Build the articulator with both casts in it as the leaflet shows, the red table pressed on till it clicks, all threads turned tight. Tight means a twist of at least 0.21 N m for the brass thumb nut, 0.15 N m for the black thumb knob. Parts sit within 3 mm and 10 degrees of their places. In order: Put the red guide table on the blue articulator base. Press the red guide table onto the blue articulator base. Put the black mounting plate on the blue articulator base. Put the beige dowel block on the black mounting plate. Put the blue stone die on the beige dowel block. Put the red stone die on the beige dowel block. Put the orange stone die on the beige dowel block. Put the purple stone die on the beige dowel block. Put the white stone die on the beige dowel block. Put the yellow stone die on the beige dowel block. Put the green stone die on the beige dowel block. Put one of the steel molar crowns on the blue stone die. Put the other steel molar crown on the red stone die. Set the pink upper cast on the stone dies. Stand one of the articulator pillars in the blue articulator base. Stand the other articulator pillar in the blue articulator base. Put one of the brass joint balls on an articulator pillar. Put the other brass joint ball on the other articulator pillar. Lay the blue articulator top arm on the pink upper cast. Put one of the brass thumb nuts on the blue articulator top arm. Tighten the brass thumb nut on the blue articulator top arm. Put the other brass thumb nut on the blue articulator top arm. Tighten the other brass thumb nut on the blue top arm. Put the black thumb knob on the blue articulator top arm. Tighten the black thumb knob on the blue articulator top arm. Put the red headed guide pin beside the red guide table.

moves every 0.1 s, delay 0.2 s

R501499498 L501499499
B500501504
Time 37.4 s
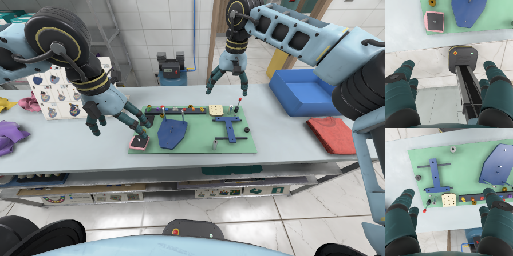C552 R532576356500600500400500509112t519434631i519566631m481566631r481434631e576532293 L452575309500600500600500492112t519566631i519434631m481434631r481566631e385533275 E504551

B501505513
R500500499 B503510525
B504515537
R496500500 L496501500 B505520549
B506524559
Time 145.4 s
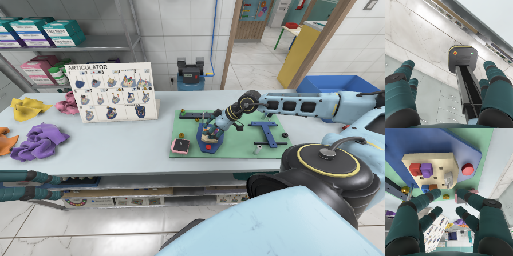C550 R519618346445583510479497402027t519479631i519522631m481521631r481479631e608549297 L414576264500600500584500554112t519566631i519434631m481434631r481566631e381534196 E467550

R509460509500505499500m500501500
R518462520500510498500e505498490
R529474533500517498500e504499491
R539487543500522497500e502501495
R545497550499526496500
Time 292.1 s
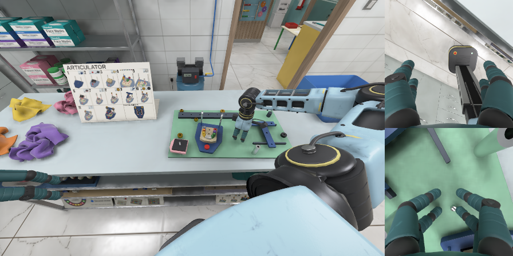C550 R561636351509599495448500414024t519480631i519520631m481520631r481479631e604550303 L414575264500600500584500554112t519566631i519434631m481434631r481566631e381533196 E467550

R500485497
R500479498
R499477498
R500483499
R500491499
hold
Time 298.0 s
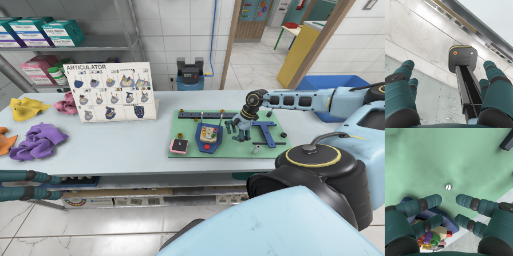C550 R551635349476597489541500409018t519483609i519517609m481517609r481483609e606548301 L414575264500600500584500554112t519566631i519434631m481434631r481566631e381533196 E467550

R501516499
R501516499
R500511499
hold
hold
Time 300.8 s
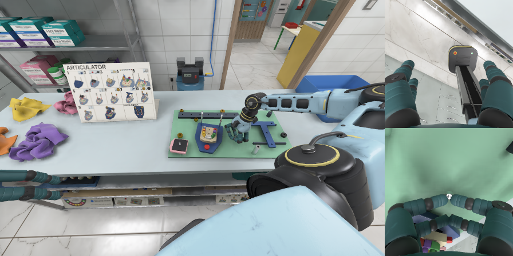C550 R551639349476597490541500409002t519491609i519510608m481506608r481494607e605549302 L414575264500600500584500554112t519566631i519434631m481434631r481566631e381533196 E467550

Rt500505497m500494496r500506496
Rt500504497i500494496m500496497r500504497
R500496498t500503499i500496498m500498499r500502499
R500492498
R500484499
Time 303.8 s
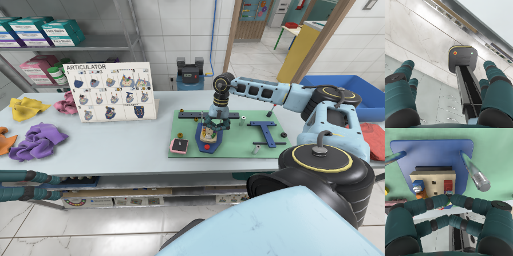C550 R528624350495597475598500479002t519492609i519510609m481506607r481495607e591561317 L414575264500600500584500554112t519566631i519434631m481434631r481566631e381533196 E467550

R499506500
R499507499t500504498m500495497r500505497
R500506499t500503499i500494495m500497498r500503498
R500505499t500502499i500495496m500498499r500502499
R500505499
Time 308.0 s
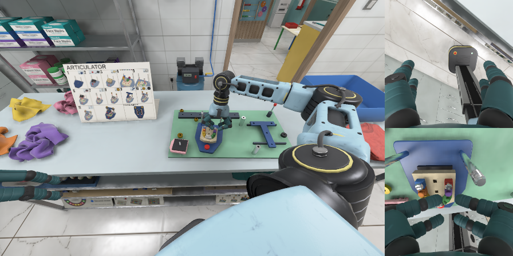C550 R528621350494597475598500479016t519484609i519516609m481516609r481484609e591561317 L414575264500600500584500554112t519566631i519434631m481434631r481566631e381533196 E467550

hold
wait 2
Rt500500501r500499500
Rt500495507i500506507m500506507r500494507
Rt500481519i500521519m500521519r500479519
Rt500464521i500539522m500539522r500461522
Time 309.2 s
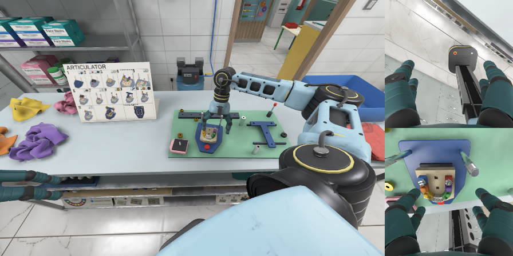C550 R528618350494597475598500479107t519438632i519561632m481561632r481440632e592560317 L414575264500600500584500554112t519566631i519434631m481434631r481566631e381533196 E467550

R500498498t500504500i500494500m500495500r500506500
R497494498t500511500i500488500m500488500r500512500
R492490496501500500500t500511500
R478492492504499499500t500502500i500496501m500497501r500503501
R464498487507499499500t500506501i500490502m500490502r500509502
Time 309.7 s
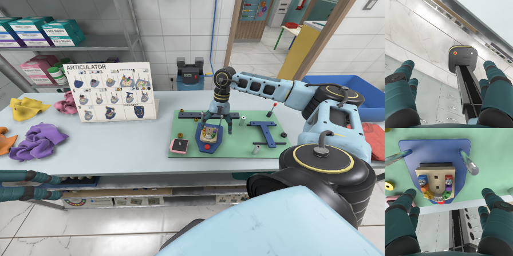C550 R527617350494597475598500479100t519442632i519558631m481559632r481441632e591560318 L414575264500600500584500554112t519566631i519434631m481434631r481566631e381533196 E467550

R450503483509498498500t500501500i500497500m500499500r500501500
R442505480510498498500t500507500i500491500m500491500r500509500
R437506478511498498500t500509500i500487500m500487500r500513500
R437506478511498499500t500499499i500504499m500502498r500498498
R441506479511498499500i500507499
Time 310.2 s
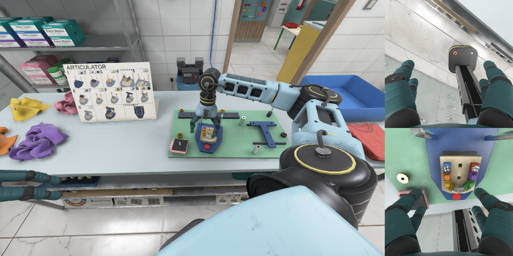C550 R509618345498599485598499481084t519449632i519549632m481550633r481449633e579566325 L414575264500600500584500554112t519566631i519434631m481434631r481566631e381533196 E467550

R448506481509499499500
R463508486507499500500t500497500m500505499
R477510491r500498500
R490509496
hold
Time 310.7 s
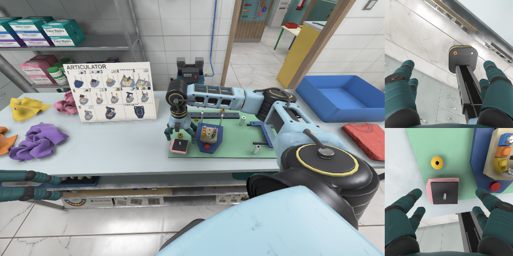C550 R487621338501600499599499483091t519447631i519553631m481553631r481447631e562572330 L414575264500600500584500554112t519566631i519434631m481434631r481566631e382533196 E467550

hold
hold
hold
R501505499
R501512499
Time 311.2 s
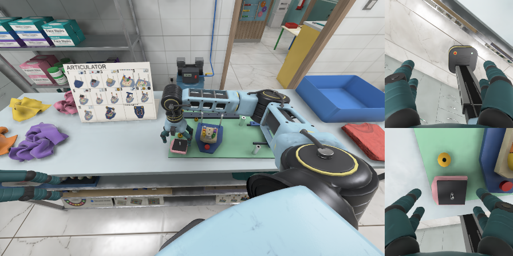C550 R485623337500600500599500483091t519446631i519554631m481553631r481446631e561572330 L414575264500600500584500554112t519566631i519434631m481434631r481566631e382533196 E467550

R501520499
R501524499
R501524499
R501520499
R501513499
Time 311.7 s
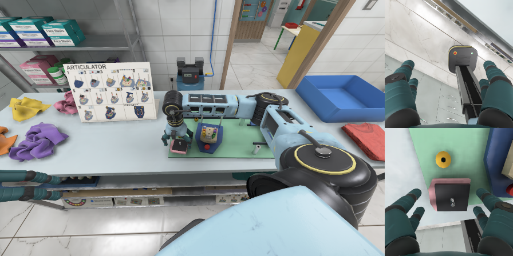C550 R485631337500600499599500483091t519446631i519554631m481554631r481446631e561575329 L414575264500600500584500554112t519566631i519434631m481434631r481566631e382533196 E467550

hold
hold
hold
Rt500506500i500494500m500493500r500506500
Rt500512500i500488500m500488500r500512500
Ri500488500r500512500
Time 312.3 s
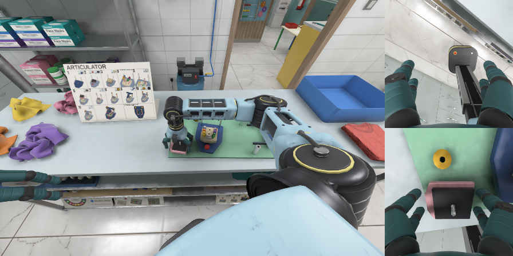C550 R485634337500600500599500483090t519447631i519553631m481553631r481447631e561576329 L414575264500600500584500554112t519566631i519434631m481434631r481566631e382533196 E467550

Rt500504500i500493500r500507500
Rt500508500i500485500m500484500r500515500
Rt500515500i500475499m500474499r500525499
Rt500517499i500473498m500472498r500527498
hold
Ri500475498
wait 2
R501491499
R502482499501499500500
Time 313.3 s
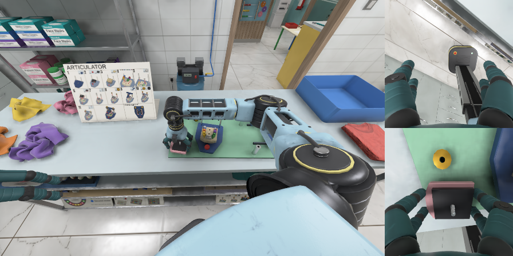C550 R485634337500600499599500483074t519455631i519545631m481545631r481454631e561576329 L414575264500600500584500554112t519566631i519434631m481434631r481566631e382533196 E467550

R505470501501495500500
R510462503500488500500
R523464508500473500500
R535471512500459500500
R544480515500448499500
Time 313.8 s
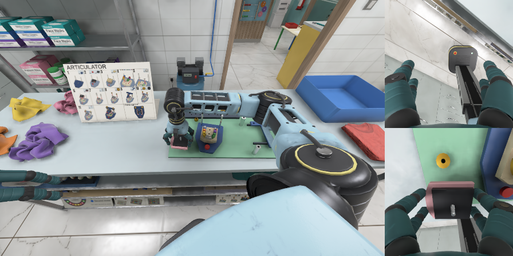C550 R489622338500600500600500497074t519455631i519545631m481545631r481454631e565571329 L414575264500600500584500554112t519566631i519434631m481434631r481566631e382533196 E467550

R548486517499443499500
R549489518499441499500
R549490518500441499500
R547490516500443499500
R543492514500447499500
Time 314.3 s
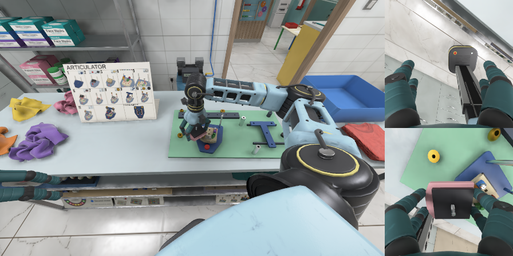C550 R508616346500600500570500571074t519455631i519545631m481545631r481454631e582564324 L414575264500600500584500554112t519566631i519434631m481434631r481566631e381533196 E467550

R532498511500460499500
R521504507500474500500
R511505503500487500500
hold
hold
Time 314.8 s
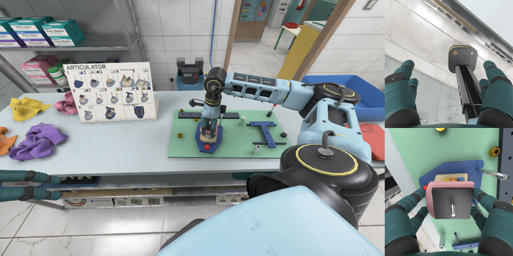C550 R521616350500600500522500598074t519455631i519545631m481545631r481454631e591560318 L414575264500600500584500554112t519566631i519434631m481434631r481566631e381533196 E467550

R500499499500500499500
hold
hold
hold
R500503499500500501500
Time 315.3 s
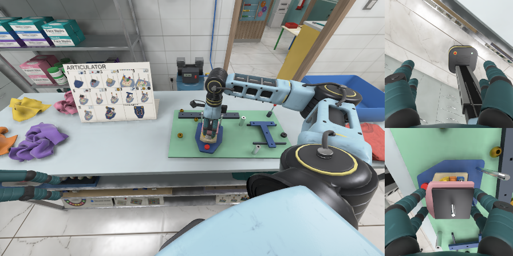C550 R521616350501600500521500598074t519455631i519545631m481545631r481454631e590560318 L414575264500600500584500554112t519566631i519434631m481434631r481566631e381533196 E467550

R501506498
R501508498500499501500
R501507499
R500504499
hold
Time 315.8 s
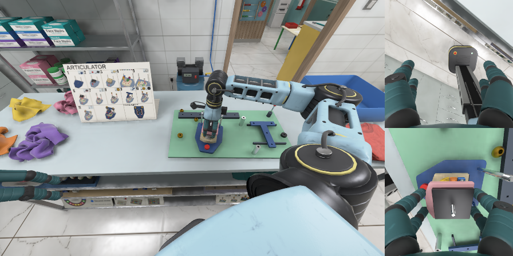C550 R521619350500600500520500598074t519455631i519545631m481545631r481454631e591560318 L414575264500600500584500554112t519566631i519434631m481434631r481566631e381533196 E467550

hold
R500500499t499512500i501481499m501480499r501520499
Rt500504500i500493500m500493500r500507500
Rt500499500i500501500m500501500r500499500
Rt500497500i500503500m500503500r500497500
Rt500495500i500505500m500505500r500495500
Rt500494500i500506500m500505500r500494500
Rt500496500i500504500r500496500
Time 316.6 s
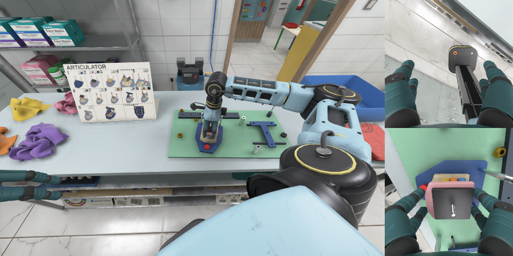C550 R521619350500600500520500598081t519452631i519548631m481548631r481451631e591560318 L414575264500600500584500554112t519566631i519434631m481434631r481566631e381533196 E467550

Ri500502500m500502500r500499500
hold
R500494499
R500489499
R500480499
R501474498
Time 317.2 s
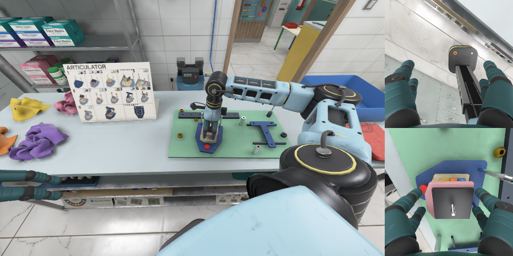C550 R521618350500600500520500598088t519448631i519552631m481552631r481448631e591560318 L414575264500600500584500554112t519566631i519434631m481434631r481566631e381533196 E467550

R501475498
R500480499
R500488499
hold
hold
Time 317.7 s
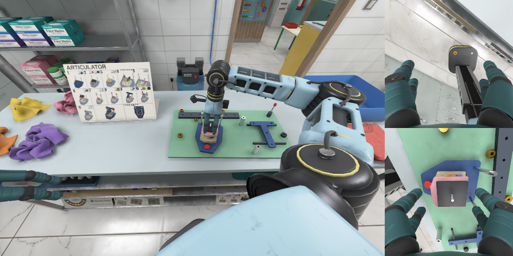C550 R521609350500600500520500598088t519448631i519552631m481552631r481448631e591558318 L414575264500600500584500554112t519566631i519434631m481434631r481566631e381533196 E467550

hold
R502495500t500506500i500495500m500494500r500506500
R505491501t500512500i500489500m500488500r500512500
R514490506500500499500t500512500i500489500m500488500r500512500
R525493510500499498500t500512500i500489500m500488500r500512500
R537497516500498497500t500512500i500489500m500488500r500512500
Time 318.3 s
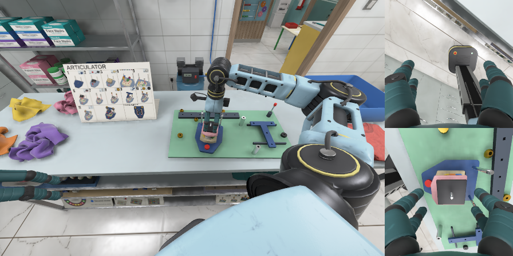C550 R522607351500600500520500598075t519455631i519546631m481545631r481455631e592557318 L414575264500600500584500554112t519566631i519434631m481434631r481566631e381533196 E467550

R546500519500497496500t500512500i500489500m500488500r500512500
R550501522499497496500t500512500i500488500m500488500r500512500
R552501523499497496500t500505500i500488500m500495500r500505500
R552501523500497495500t500505500i500495500m500495500r500505500
R552501523500497495500t500501500m500499500r500501500
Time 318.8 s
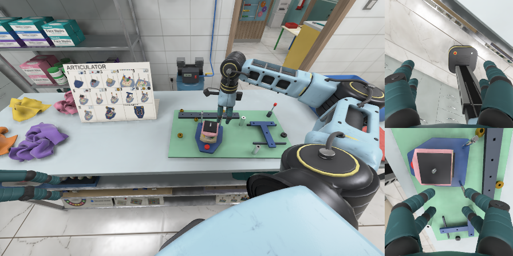C550 R539606358504600499517500599042t519473631i519531631m481529631r481471631e598554311 L414575264500600500584500554112t519566631i519434631m481434631r481566631e381533196 E467550

R552501523500497495500t500505499i500495499m500493499r500507499
R552502522500497495500t500501500i500497500m500497500r500503500
R548509520500497495500t500504499i500492498m500494498r500507498
R542518518t500499500i500499500m500500501r500500501
R529527513501498497500i500501500m500501500r500499500
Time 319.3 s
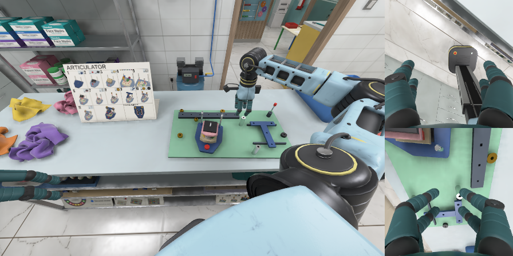C550 R562607368510599498512500599031t519477631i519524631m481524631r481476631e602552307 L414575264500600500584500554112t519566631i519434631m481434631r481566631e381533196 E467550

R517532507
R508528503m500501500
R502521500
R500511499
hold
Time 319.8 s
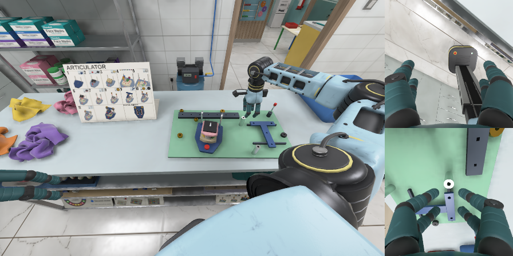C550 R572619373514599499510500599032t519476631i519524631m481524631r481476631e601553307 L414575264500600500584500554112t519566631i519434631m481434631r481566631e381533196 E467550

R500501498500500500500
hold
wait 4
R499498499
hold
hold
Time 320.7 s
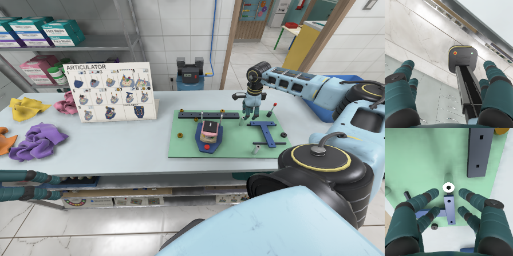C550 R572621373514599499510500599032t519476631i519524631m481524631r481476631e601553307 L414575264500600500584500554112t519566631i519434631m481434631r481566631e381533196 E467550

hold
R500508499
R500516499
R500522499
R500522499
R500515498
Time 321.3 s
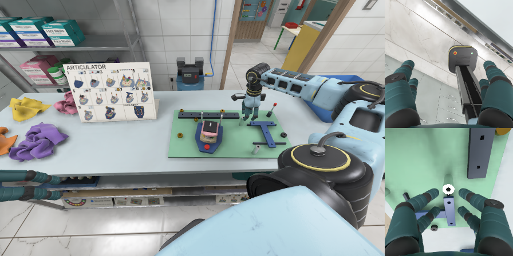C550 R572624373514599498510500599032t519476631i519524631m481524631r481476631e601554308 L414575264500600500584500554112t519566631i519434631m481434631r481566631e381533196 E467550

R500507498
hold
hold
hold
Rt500505500i500494500m500494500r500506500
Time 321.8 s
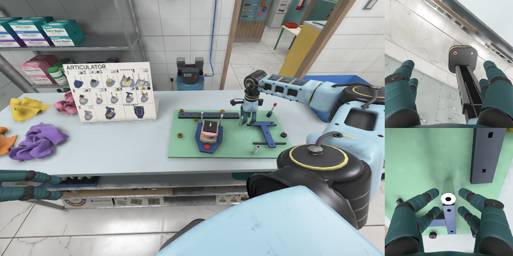C550 R572629373514599499510500599032t519476631i519524631m481524631r481476631e600555309 L414575264500600500584500554112t519566631i519434631m481434631r481566631e381533196 E467550

Rt500511500i500489500m500488500r500512500
Rt500504500i500496500m500496500r500504500
Rt500504499i500493498m500493498r500506498
Rt500507498i500488496m500489496r500511496
Rt500511496i500483493m500483493r500517493
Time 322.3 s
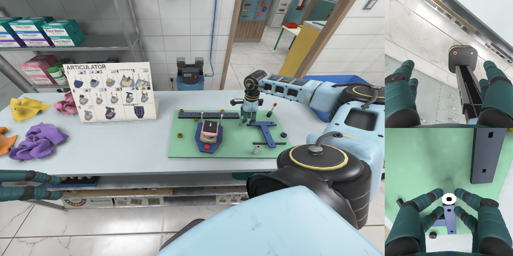C550 R572629373514599499510500599019t519482631i519517631m481517631r481483631e600555309 L414575264500600500584500554112t519566631i519434631m481434631r481566631e381533196 E467550

Ri500485494m500486495r500514495
Ri500485495
Rt500510497i500485494
hold
hold
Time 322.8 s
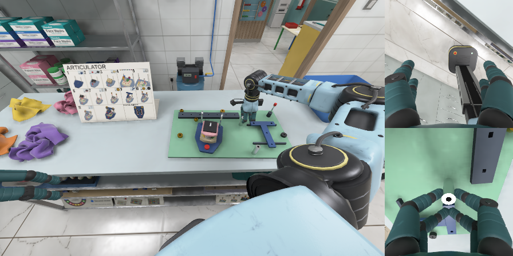C550 R572629373514599499510500599014t519485630i519515630m481506627r481494627e600555309 L414575264500600500584500554112t519566631i519434631m481434631r481566631e381533196 E467550

R499493499
R497485498
R489475496500498500500
R479467493500497500500
R468460490500495500500
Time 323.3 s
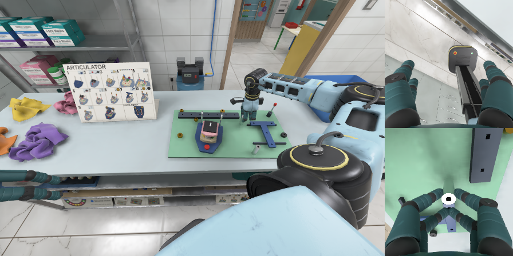C550 R571625373514599499510500600014t519485630i519515630m481506627r481494627e601554308 L414575264500600500584500554112t519566631i519434631m481434631r481566631e381533196 E467550

R461455488500494500500
R457451487500493500500
R457451487499494500500
R459453488499494500500e485502518
R464459489499494500500e483502518
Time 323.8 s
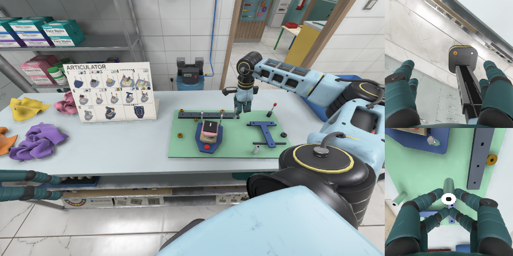C550 R555606369514599500501499600014t519485630i519515630m481506627r481494627e598554311 L414575264500600500584500554112t519566631i519434631m481434631r481566631e381533196 E467550

R472473491e486500515
R482488493500497500500
R490497496
hold
hold
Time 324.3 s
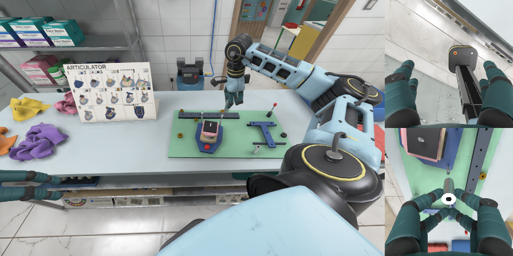C550 R544596366514599501495500600014t519485630i519515630m481506627r481494627e594554316 L414575264500600500584500554112t519566631i519434631m481434631r481566631e381533196 E467550

hold
hold
R496502498499500500500
R492506498
R492509498
R494511499
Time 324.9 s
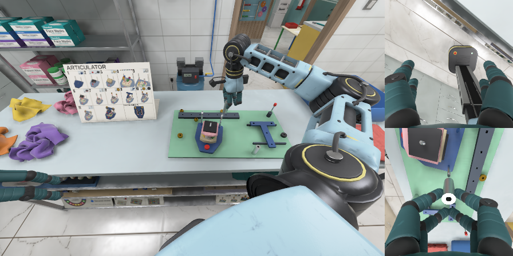C550 R543597366514599500495501600014t519485630i519515630m481506627r481494627e593555317 L414575264500600500584500554112t519566631i519434631m481434631r481566631e381533196 E467550

R497511499
R499509499
R500506499
hold
hold
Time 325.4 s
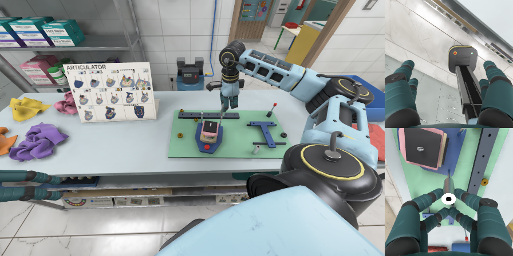C550 R541602366514599500495501600014t519485630i519515630m481506627r481494627e592556317 L414575264500600500584500554112t519566631i519434631m481434631r481566631e381533196 E467550

hold
R500508498
R500518498
R500531499
R501541499
R501545499
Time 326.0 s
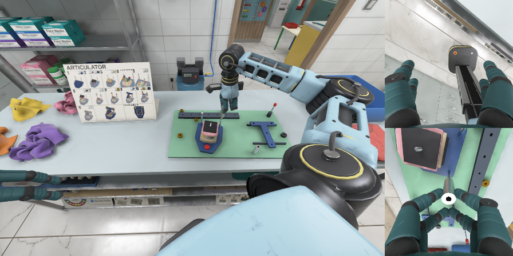C550 R541606366514599500495501600014t519485630i519515630m481506627r481494627e592557317 L414575264500600500584500554112t519566631i519434631m481434631r481566631e381534196 E467550

R500544498
R500534498
R500523498501500500500
R500511499
R500504499
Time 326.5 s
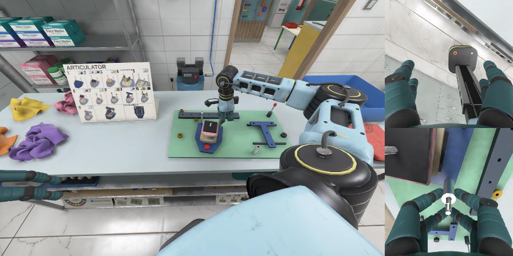C550 R541623365514599499495501600014t519485630i519515630m481506627r481494627e592560317 L414575264500600500584500554112t519566631i519434631m481434631r481566631e381533196 E467550

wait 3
Rt500505498i500492497m500497499r500503499
Rt500501500i500501500m500499500r500499500
Rt500498500i500502500m500502500r500498500
Rt500496500i500504500m500504500r500496500
Rt500494500i500505500m500509501r500492501
Rt500494500i500505500m500511502r500490502
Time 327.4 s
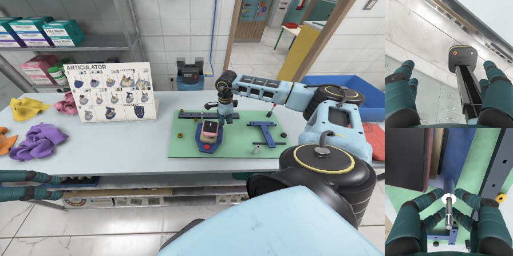C550 R541625366514599500495500600019t519483631i519518631m481508628r481491627e592560317 L414575264500600500584500554112t519566631i519434631m481434631r481566631e381534196 E467550

Rt500497501i500503501m500511503r500490503
Ri500501500r500492502
R500495499m500505502r500495502
R500488499m500503501
R500482499
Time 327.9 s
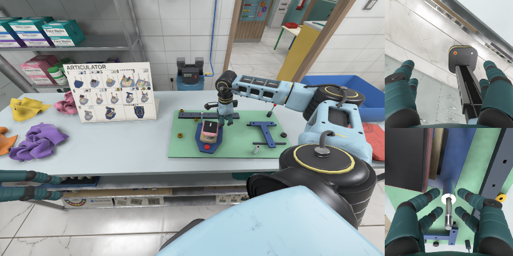C550 R541625366514599500495501600028t519478631i519522631m481520631r481480630e592560317 L414575264500600500584500554112t519566631i519434631m481434631r481566631e381533196 E467550

R500479499
R500482498
R500488499
hold
hold
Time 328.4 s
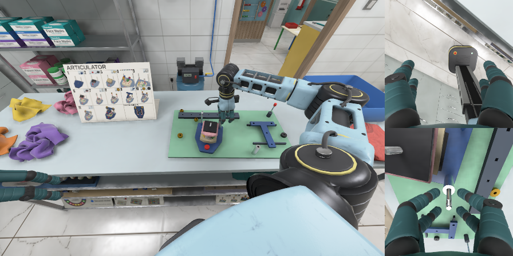C550 R541618366514599500495500600028t519478632i519522631m481521631r481478631e593559317 L414575264500600500584500554112t519566631i519434631m481434631r481566631e381533196 E467550

hold
R501491498t500498499i500502500m500503500r500498500
R502482497500502500500
R507471490500511500500
R514468481500523500500t500499500
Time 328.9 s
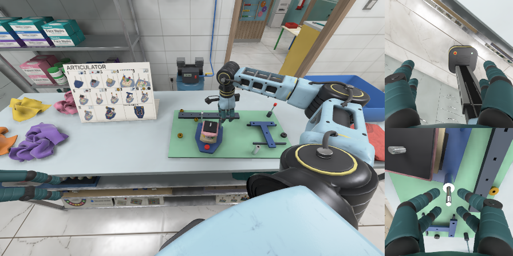C550 R541615365514599500495500600030t519477631i519523631m481523631r481477631e593558316 L414575264500600500584500554112t519566631i519434631m481434631r481566631e381533196 E467550

R523478470500537500500i500501500r500499500
R530494461500549500500
R533506456499556500500
R534511455499559500500
R533513455499559500500e525479457
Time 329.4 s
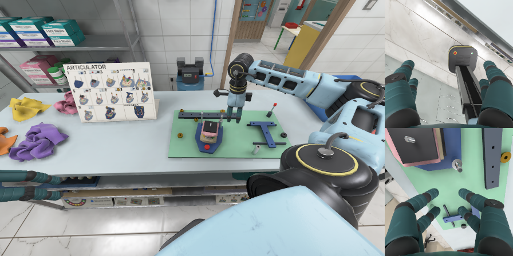C550 R550609353512599494548500588032t519476631i519524631m481524631r481476631e602551306 L414575264500600500584500554112t519566631i519434631m481434631r481566631e381534196 E467550

R532514456499559500500e523480453
R530514457499560500500e520481451
R529513459499559500500
R528512462499557500500
R525512466499552500500
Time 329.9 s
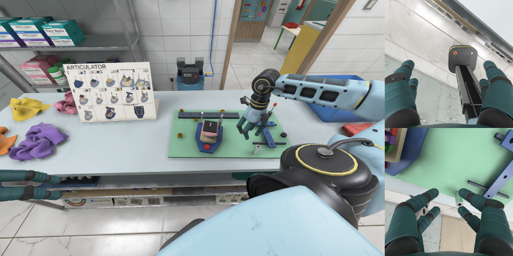C550 R563615335502599487598500519032t519476631i519524631m481524631r481476631e611542286 L414575264500600500584500554112t519566631i519434631m481434631r481566631e381533196 E467550

R519513475499539500500
R512514484499525500500
R506510492500512500500
hold
hold
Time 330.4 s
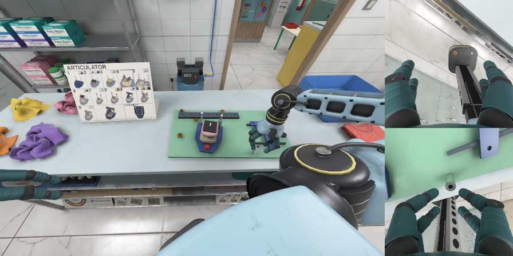C550 R571620325495599487594500465032t519476631i519524631m481524631r481476631e613536274 L414575264500600500584500554112t519566631i519434631m481434631r481566631e381533197 E467550

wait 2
R501508499
R501517499e501506506
R501523499
R500522499
R500515499
